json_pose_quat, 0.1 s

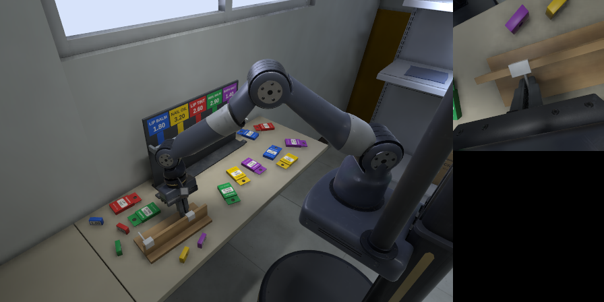R 445 388 39, -19 1 -98, 8 100 -1, 4. Base. Camera -53 747 737, 54 -60 -59, -73 -68 2
{"arm": {"position": [0.445, 0.388, 0.039], "rotation": [0.098, -0.039, -0.994, -0.001], "gripper": 0.004}, "base": [0.000, 0.000, 0.000]}

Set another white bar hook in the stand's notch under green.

{"arm": {"position": [0.445, 0.389, 0.046], "rotation": [0.097, -0.039, -0.994, -0.002], "gripper": 0.000}}
